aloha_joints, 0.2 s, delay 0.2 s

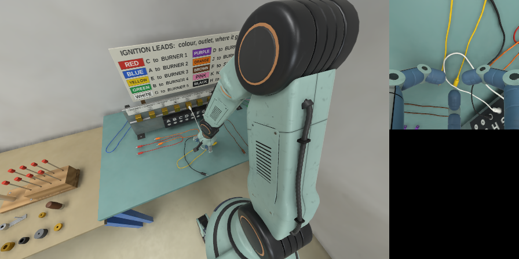R joints 2 18 136 -26 7 25, 384 -25 920, 24 -6 -97, 97 -2 24, 26, tips 0 -21 133, 17 10 132, -18 11 133. Torso joints 301. Base. Camera 40 181 1547, 57 -24 -78, -38 -92 0
[0.028, 0.314, 2.372, -0.445, 0.120, 0.437, 0.18, 0.000, -0.021, 0.133, 0.017, 0.010, 0.132, -0.018, 0.011, 0.133, 0.301, 0.000, 0.000, 0.000]

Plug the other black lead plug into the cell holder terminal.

[-0.138, 0.366, 2.289, -0.369, 0.433, 0.177, 0.18, 0.000, -0.021, 0.133, 0.018, 0.010, 0.132, -0.018, 0.011, 0.133, 0.301, 0.000, 0.000, 0.000]
